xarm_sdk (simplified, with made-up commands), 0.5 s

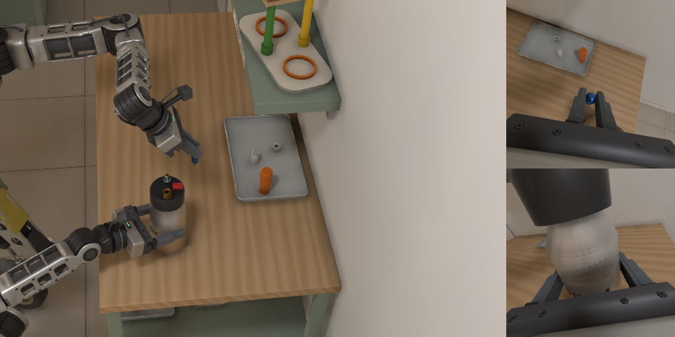R 544 82 78, 62 77 -17, 78 -63 0, 81. L 566 169 240, 50 36 -79, 57 -82 0, 16. Camera 998 -905 1475, -18 64 -74, 94 34 7
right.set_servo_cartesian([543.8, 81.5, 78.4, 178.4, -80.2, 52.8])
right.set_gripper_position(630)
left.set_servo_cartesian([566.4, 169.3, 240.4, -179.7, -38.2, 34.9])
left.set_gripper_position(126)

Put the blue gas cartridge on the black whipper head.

right.set_servo_cartesian([543.6, 81.5, 78.3, 179.2, -79.9, 52.0])
right.set_gripper_position(551)
left.set_servo_cartesian([553.4, 72.1, 268.5, -180.1, -38.2, 41.1])
left.set_gripper_position(80)
